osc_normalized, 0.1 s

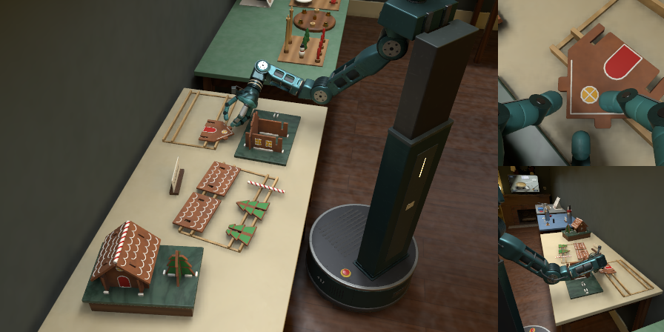R 428 464 71, 4 65 -76, 84 -43 -32, 40, tips 0 -29 152, 24 14 152, -25 14 152. Base. Camera -910 1323 1284, 60 -42 -68, -58 -82 0

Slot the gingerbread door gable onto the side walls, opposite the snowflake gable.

[0.002, 0.013, -0.045, 0.000, 0.000, 0.000, 0.46, 0.000, 0.000, 0.000, 0.000, 0.000, 0.000, 0.000, 0.000, 0.000, 0.000, 0.000, 0.000]
